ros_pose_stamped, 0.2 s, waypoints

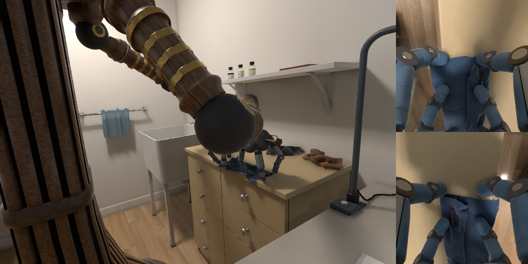R 595 -234 173, 22 -3 -97, -68 71 -18, 72, tips 0 -46 179, 45 0 179, 1 46 179, -46 0 179. L 577 -33 174, 26 3 -97, 68 70 20, 70, tips 0 44 179, 44 0 179, 2 -45 179, -44 0 179. Base. Camera 0 -781 494, 48 86 -18, 86 -50 -7
right_pose: {position: {x: 0.5945, y: -0.2337, z: 0.1732}, orientation: {x: -0.373, y: 0.921, z: -0.057, w: 0.098}}
right_gripper: {position: 0.0724}
right_thumb: {thumb_x: 0.0000, thumb_y: -0.0458, thumb_z: 0.1791}
right_index: {index_x: 0.0453, index_y: -0.0004, index_z: 0.1792}
right_middle: {middle_x: 0.0006, middle_y: 0.0463, middle_z: 0.1786}
right_ring: {ring_x: -0.0463, ring_y: 0.0002, ring_z: 0.1791}
left_pose: {position: {x: 0.5772, y: -0.0330, z: 0.1742}, orientation: {x: 0.379, y: 0.916, z: 0.064, w: 0.114}}
left_gripper: {position: 0.0701}
left_thumb: {thumb_x: 0.0000, thumb_y: 0.0443, thumb_z: 0.1790}
left_index: {index_x: 0.0443, index_y: -0.0001, index_z: 0.1791}
left_middle: {middle_x: 0.0020, middle_y: -0.0454, middle_z: 0.1792}
left_ring: {ring_x: -0.0444, ring_y: 0.0001, ring_z: 0.1786}
base: {forward: 0.0000, left: 0.0000, turn_left: 0.000}

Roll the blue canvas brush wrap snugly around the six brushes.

right_pose: {position: {x: 0.5935, y: -0.2338, z: 0.1704}, orientation: {x: -0.375, y: 0.920, z: -0.060, w: 0.097}}
right_gripper: {position: 0.0819}
right_thumb: {thumb_x: 0.0000, thumb_y: -0.0459, thumb_z: 0.1791}
right_index: {index_x: 0.0457, index_y: -0.0004, index_z: 0.1793}
right_middle: {middle_x: 0.0047, middle_y: 0.0552, middle_z: 0.1813}
right_ring: {ring_x: -0.0465, ring_y: 0.0002, ring_z: 0.1791}
left_pose: {position: {x: 0.5769, y: -0.0324, z: 0.1713}, orientation: {x: 0.380, y: 0.916, z: 0.067, w: 0.114}}
left_gripper: {position: 0.0769}
left_thumb: {thumb_x: 0.0000, thumb_y: 0.0448, thumb_z: 0.1789}
left_index: {index_x: 0.0441, index_y: -0.0001, index_z: 0.1792}
left_middle: {middle_x: 0.0036, middle_y: -0.0529, middle_z: 0.1820}
left_ring: {ring_x: -0.0446, ring_y: 0.0001, ring_z: 0.1786}
